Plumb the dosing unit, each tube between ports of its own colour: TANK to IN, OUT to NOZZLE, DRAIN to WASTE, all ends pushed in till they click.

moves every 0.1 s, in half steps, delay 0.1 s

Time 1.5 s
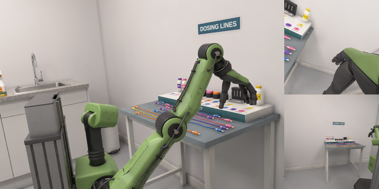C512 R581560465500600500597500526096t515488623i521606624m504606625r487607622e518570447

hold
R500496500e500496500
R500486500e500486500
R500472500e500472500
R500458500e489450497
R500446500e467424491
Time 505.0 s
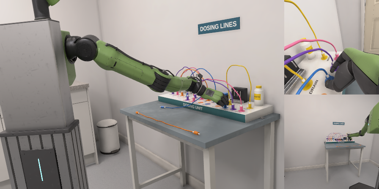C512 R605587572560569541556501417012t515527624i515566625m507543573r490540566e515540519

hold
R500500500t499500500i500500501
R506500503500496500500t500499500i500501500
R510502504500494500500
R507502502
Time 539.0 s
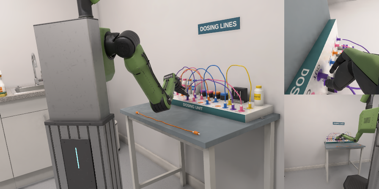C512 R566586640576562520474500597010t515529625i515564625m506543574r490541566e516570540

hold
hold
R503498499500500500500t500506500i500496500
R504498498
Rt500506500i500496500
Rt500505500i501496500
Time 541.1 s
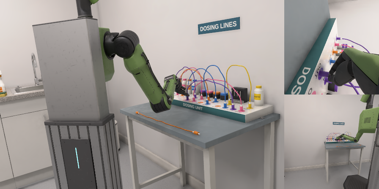C512 R566586640577560522474498597000t512543623i516558625m506544567r490542559e517571539

hold
Rm500501498r500501498
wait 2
R503532492
R502534489
hold
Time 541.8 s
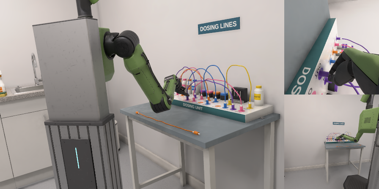C512 R566586639577560522474497597000t512543623i516558626m507545564r490543555e517571538

hold
hold
hold
hold
R500514500t506526487i506470485r500500501
R497498508t504511495i503484493m500498503r500499505
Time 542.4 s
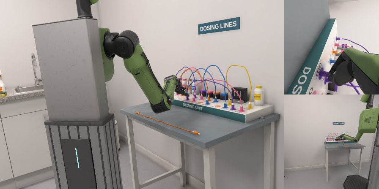C512 R566586639577560522474498597000t513543623i516558626m507545564r490543555e517571538

R496496507t503492500i500501499m500499508r500498508
R492496504t502486501i499508500m500499510r500499507
R485494497500498500500t501486501i499510501r500499506
R477492495m500500503
R471492490501498503500t500496500i500503500m500500501
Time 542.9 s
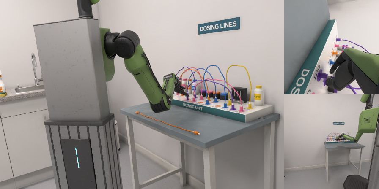C512 R563585639576562521473499596012t515528625i515566626m507544574r490541565e515571539

R464490489501496503500t500501500i500500499
R452480483499496504500t500501500i500499500
R449472469499498504500t500501500
R482480433503514514500
R524498398505534525500
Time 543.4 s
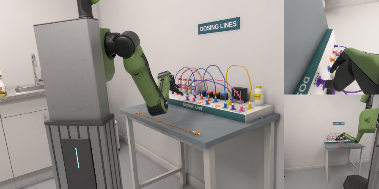C512 R554580632572566521474497597011t515528624i515566626m507543574r490541566e512574533

R550508377508546532500
R550508373509550530500
R544508375508552527500
R539508379508554524500
R537512386507554522500
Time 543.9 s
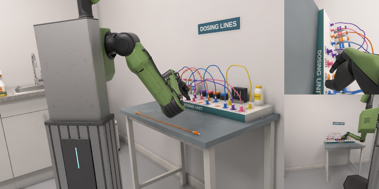C512 R564583599558582498519489597011t515528624i515565626m507543574r490541566e531566506

R530512396507550519500
R522512416506542513500
R514508442504530508500
R508504469502518504500
hold
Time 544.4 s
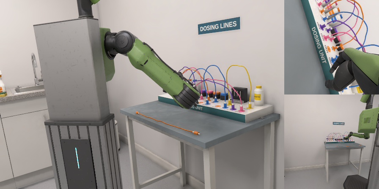C512 R569586580546588486550487586011t515528624i515565626m507543574r490541566e542554492

hold
hold
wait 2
R500502500
hold
hold
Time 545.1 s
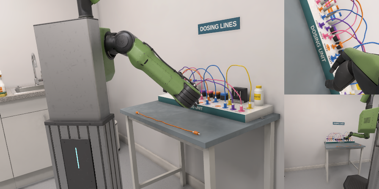C512 R569586580546588486550488586011t515528624i515565626m507543574r490541566e541554492

hold
B497500499
B487500494
B473500488
B459501480
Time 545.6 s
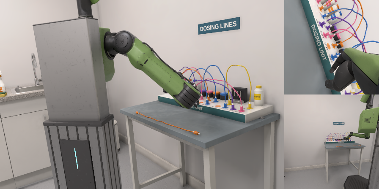C512 R568587575545588485551488585011t515528624i515565626m507543574r490541566e540554486

B448501474
B440502471
R499498497 B436502471
B435502471
B438502474
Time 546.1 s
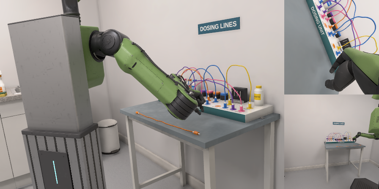C512 R564586532544588481559488579011t515528624i515565626m507543574r490541566e527554448

B444501476
B454501481
R500502504 B466501486
B481501491
B493500501
